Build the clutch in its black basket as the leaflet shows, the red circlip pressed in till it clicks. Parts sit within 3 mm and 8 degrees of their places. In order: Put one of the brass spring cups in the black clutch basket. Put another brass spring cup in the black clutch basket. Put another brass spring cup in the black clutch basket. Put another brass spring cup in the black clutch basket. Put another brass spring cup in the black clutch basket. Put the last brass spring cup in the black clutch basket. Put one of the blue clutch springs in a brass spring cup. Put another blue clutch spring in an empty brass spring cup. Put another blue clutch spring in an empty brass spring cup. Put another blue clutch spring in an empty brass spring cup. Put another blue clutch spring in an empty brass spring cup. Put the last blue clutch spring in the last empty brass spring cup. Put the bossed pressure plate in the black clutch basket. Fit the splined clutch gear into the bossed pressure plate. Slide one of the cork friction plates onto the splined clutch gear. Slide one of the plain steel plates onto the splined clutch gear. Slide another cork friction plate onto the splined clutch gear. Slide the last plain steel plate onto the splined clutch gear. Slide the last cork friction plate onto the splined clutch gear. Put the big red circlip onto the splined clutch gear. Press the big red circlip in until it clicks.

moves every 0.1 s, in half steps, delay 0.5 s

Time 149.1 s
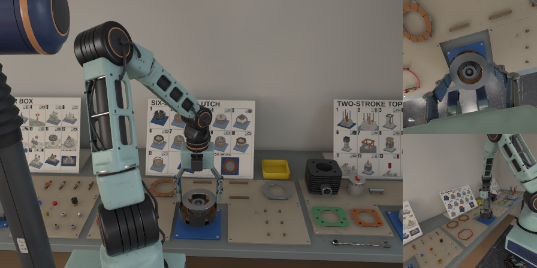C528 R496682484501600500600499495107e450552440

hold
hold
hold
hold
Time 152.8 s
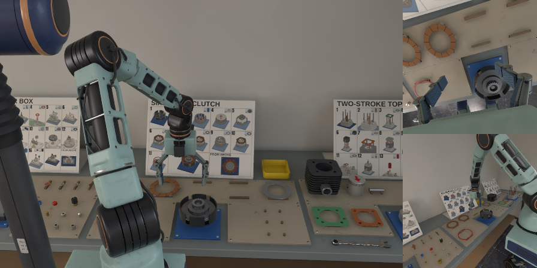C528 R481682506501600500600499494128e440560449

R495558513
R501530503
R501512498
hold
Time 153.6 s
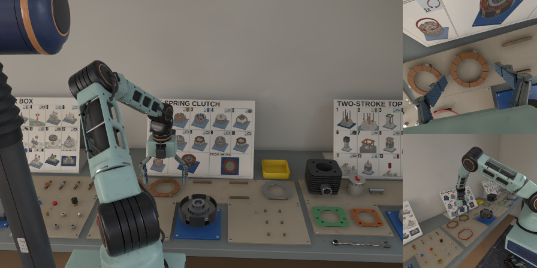C528 R466700531500600499600500494129e434581466

R502480501
R500480500500492500500
R498488499500482500500
R500496500500464500500
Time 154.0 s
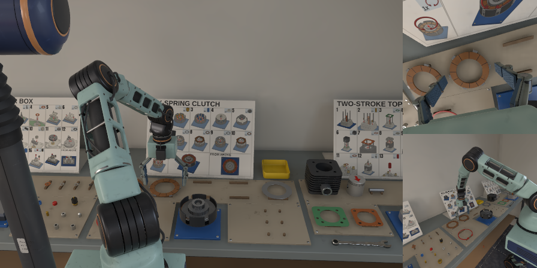C528 R466701531500600500600500494128e434581466

R500500500500448500500
R498500499500438500500
R498500499501434498500e515490497
R500500500500432500500
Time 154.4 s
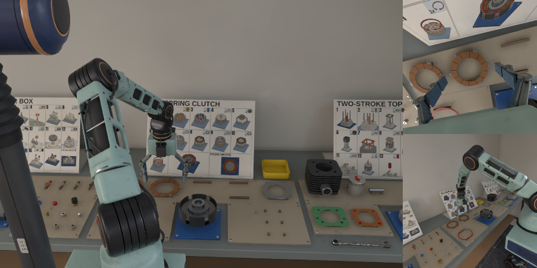C528 R466697531500600500600500498128e434579465

R500500500500432500500
R500500500500440500500
R498500499500450500500
R498504499500466500500e504498500
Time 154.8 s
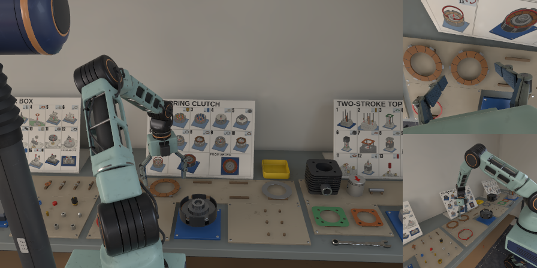C528 R465697531500600500593500537129e438577465

R500508500500482500500
R500516500500492500500
R500520500
R500512500
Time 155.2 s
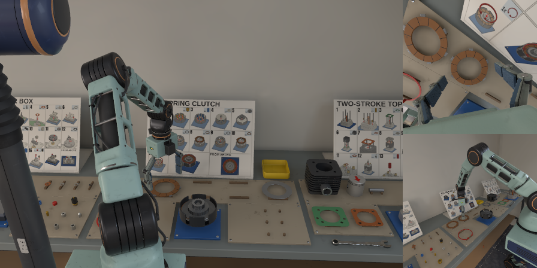C528 R465697531500600500565500576128e442575464

R500504500
hold
hold
hold
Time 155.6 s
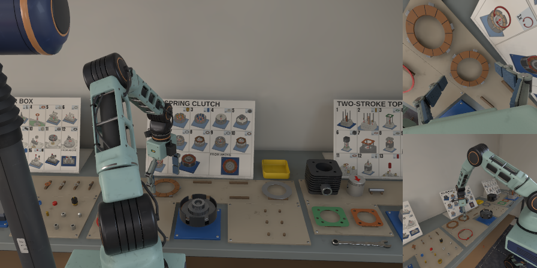C528 R465700531500600500554500584128e443575465

R498506499
R498514499
R498518499
R499516502
R499510502
hold
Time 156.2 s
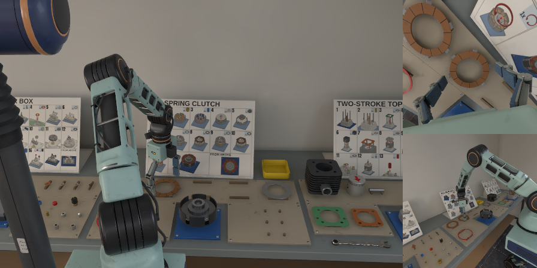C528 R465701531500600500555500584129e443576466

hold
R500498500500500500489
hold
hold
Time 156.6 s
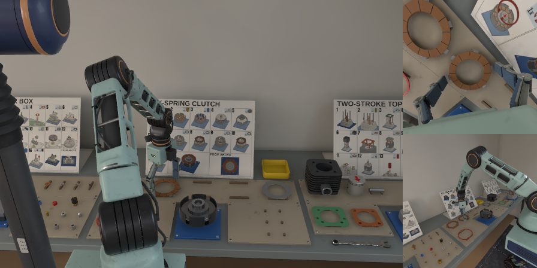C528 R465704531500600500555500584129e443578467

hold
hold
hold
R500492500
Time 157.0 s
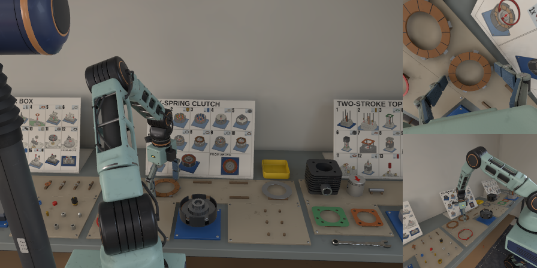C528 R465704531500600500555500584121e443578467

R501480498
R502452497500502500500
R506428490500506500500
R520418470500520500500
R537424448500534500500e501444447
R553448424499548502500e503448446
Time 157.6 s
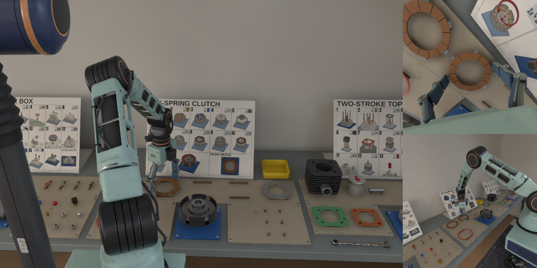C528 R465702531500600500555500584120e443576466

R562474409497560501500
R571492400497566501500
R571498400498566499500
R572500399498564499500
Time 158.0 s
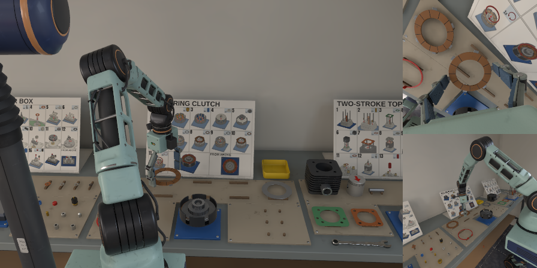C528 R469686524500600501566499575120e444565456

R566500406498560499500
R555500421497552501500e510486478
R541500441497538501500
R524504466497522498500
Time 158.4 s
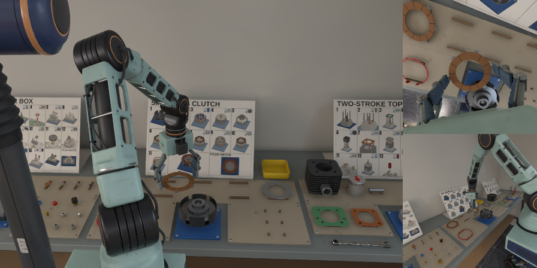C528 R483683503500600501593500536120e447556446

R512508486498510499500
R502516497498502499500
R500520500
R500514500
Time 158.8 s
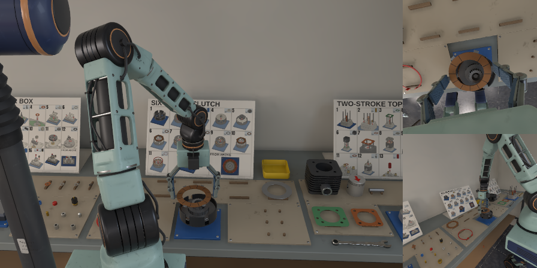C528 R494683487499600501600501502120e450552441

hold
hold
hold
hold
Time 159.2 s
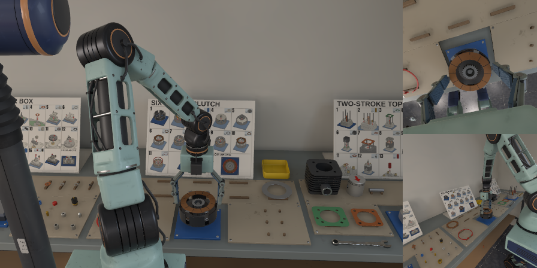C528 R496685484500600500600500495120e451553441

R499500502
R499502502
R500504500
R500508500
R500510500
R500512500
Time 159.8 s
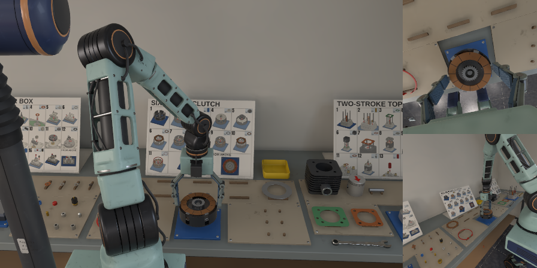C528 R496687484500600500600500495120e451553443

R500512500
R500510500
R500510500
R500510500
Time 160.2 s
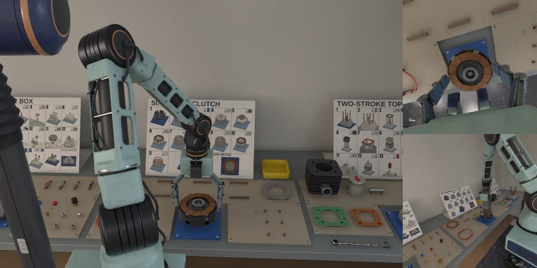C528 R496688484500600500600500495120e451554444

R500508500
R500504500
hold
hold
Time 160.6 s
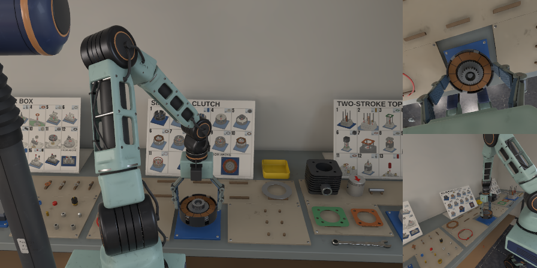C528 R496690484500600500600500495120e451555445

R500500500500500500510
R500500500500500500506
hold
hold
hold
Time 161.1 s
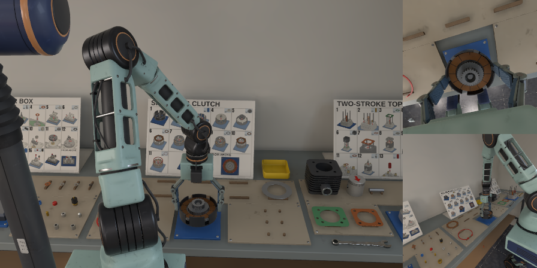C528 R496692484500600500600500495120e452556446

hold
R500490500
R500476500
R500462500
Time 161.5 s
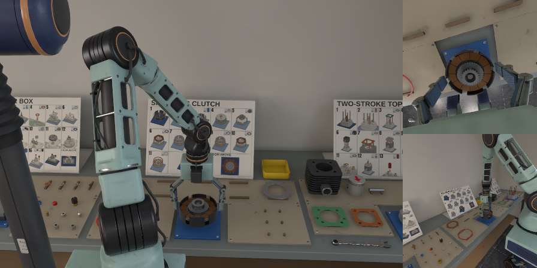C528 R496692484500600500600500495127e452556446

R502460501
R507474504
R516490509
R542500524
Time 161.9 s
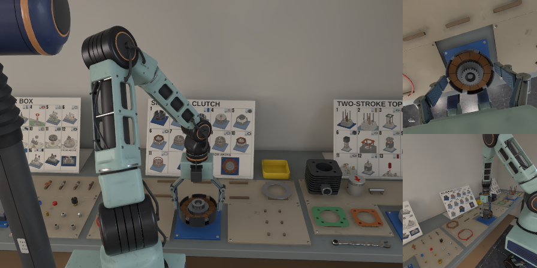C528 R496689484500600500600500495127e451554444

R568502539e522530550
R591500555e535540564
R603500562e547546566
R610500566e558552564
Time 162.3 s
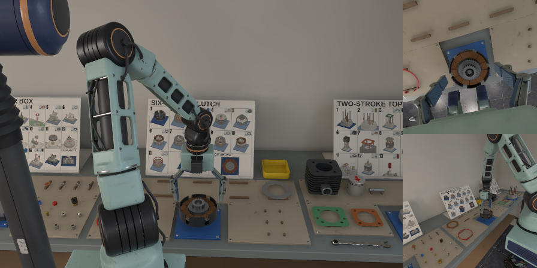C528 R497683484500600500600500495127e451552441

R610500566e565556556
R608500565e569558549
R608500565e573562545
R606502564e576568540
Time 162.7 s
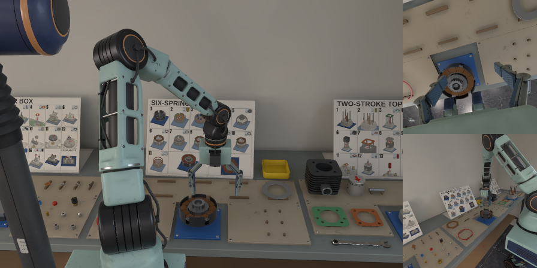C528 R515683495500600499600500495127e459561454

R608506565e584578535
R601524561e586586527
R587544553e584592519
R561566538e564584514
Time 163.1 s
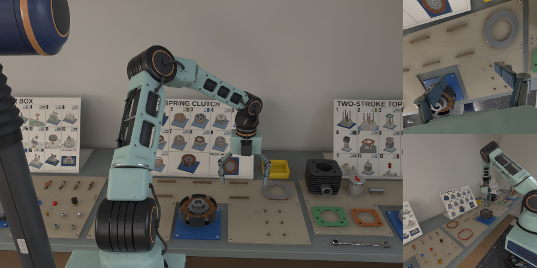C528 R539683509500600498600500495127e474574466

R537576524504498498500e541566510
R515560513e517540507
R504534505
R499512502
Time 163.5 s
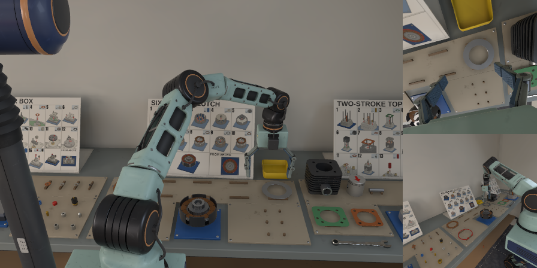C528 R559687520500600498600500494127e489588471

hold
hold
hold
hold
